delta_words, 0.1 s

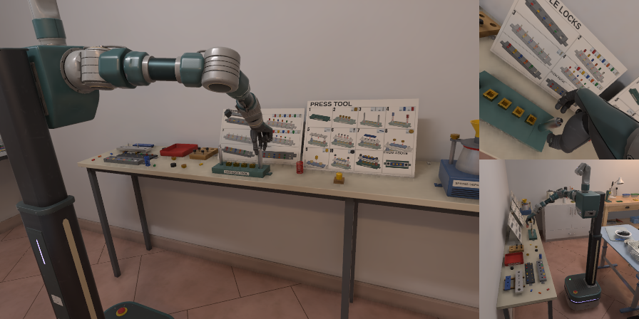R 56 349 1173, 1 100 -1, 43 0 90, 49, tips 15 14 124, 24 79 125, 6 79 125, -10 41 65, -21 39 58. Base. Camera 457, -2 31 95, 100 8 0

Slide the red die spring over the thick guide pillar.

R up 7 close 1t500500499i500499500m500500500r500499501l501500501 B500500500
